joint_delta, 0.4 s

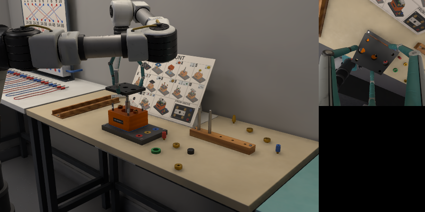R joints 99 77 -82 112 -84 101 -28, 424 -348 178, 1 0 -100, -45 -89 -1, 110, tips 0 -55 199, 55 33 200, -55 33 199. Torso joints 313. Base. Camera -829 -868 532, 91 27 -31, 28 -96 -1

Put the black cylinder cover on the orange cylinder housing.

R489527499511493494483485t500513499i464488497m536488497 B500500500
